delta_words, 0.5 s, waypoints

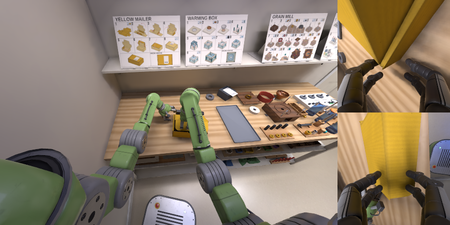R 98 567 431, 2 97 24, -8 24 -97, 53, tips 18 -34 147, 18 35 146, -18 35 147, -18 -35 146. L 26 689 582, 50 85 19, -75 53 -40, 50, tips 18 33 147, 18 -34 147, -18 -33 147, -18 33 147. Base. Head 10 48. Camera 738, 0 75 67, 100 0 0

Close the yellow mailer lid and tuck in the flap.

R right 3 down 40 away 25 tipaway 7 tipright 1 close 1t500500501i500500500m500500500r500499500 L right 0 close 1i500501499r500500500 B500500500
